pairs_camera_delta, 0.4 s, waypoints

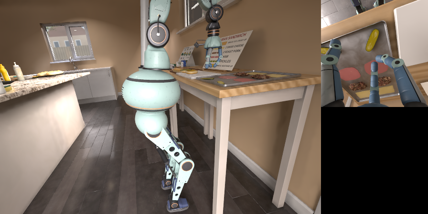R 299 -242 827, 9 94 34, 59 -32 74, 59, tips 0 -89 144, 10 6 146, -10 6 147. Base. Camera 1028, -9 -94 -32

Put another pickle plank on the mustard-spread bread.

position x=-3 y=+54 z=-93 rotation rx=-2.8 ry=-21.5 rz=-7.6 grip=-1 thumb thumb_x=+0 thumb_y=+0 thumb_z=+0 index index_x=+0 index_y=+0 index_z=+0 middle middle_x=+0 middle_y=-1 middle_z=+0 | base forward=+0 left=+0 turn_left=+0.0
